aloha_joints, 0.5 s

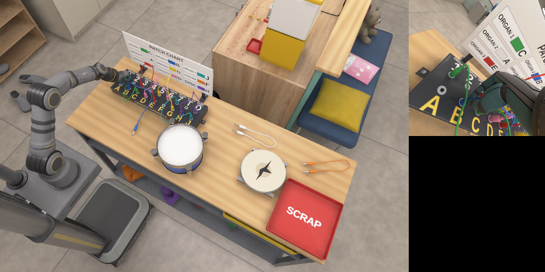R joints -13 35 -3 92 -43 25 58, 600 48 84, -2 -9 -100, 97 -25 1, 0, tips 13 31 104, 15 45 105, 6 38 53. Torso joints 580. Base. Camera 12 -745 1259, 39 22 -89, 49 -87 0
[-0.225, 0.618, -0.060, 1.614, -0.750, 0.445, 1.018, 0.00, 0.013, 0.031, 0.104, 0.015, 0.045, 0.105, 0.006, 0.038, 0.053, 0.580, 0.000, 0.000, 0.000]

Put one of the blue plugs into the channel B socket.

[-0.197, 0.571, -0.023, 1.606, -0.710, 0.502, 0.952, 0.17, 0.012, 0.020, 0.105, 0.013, 0.058, 0.105, 0.005, 0.036, 0.062, 0.581, 0.000, 0.000, 0.000]
